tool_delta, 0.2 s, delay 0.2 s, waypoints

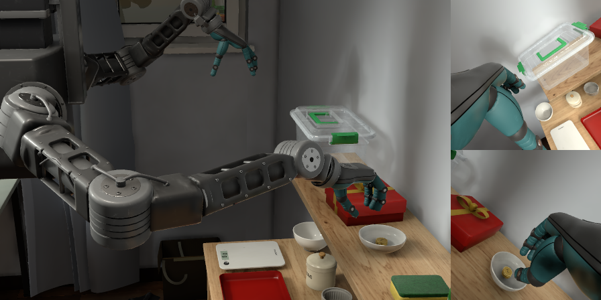R 284 523 1125, 35 92 17, 83 -39 41, 22, tips 15 28 124, 21 65 125, 4 65 125, -12 66 122. L 23 363 1715, 0 100 0, -99 0 -11, 96, tips 15 12 123, 21 -106 124, 4 -106 125, -13 -107 122. Base. Camera 1027, 0 33 94, 100 0 0

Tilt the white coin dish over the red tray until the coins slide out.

R498484554507500500500t500500499i500500500m500500500r500499500 L500500500
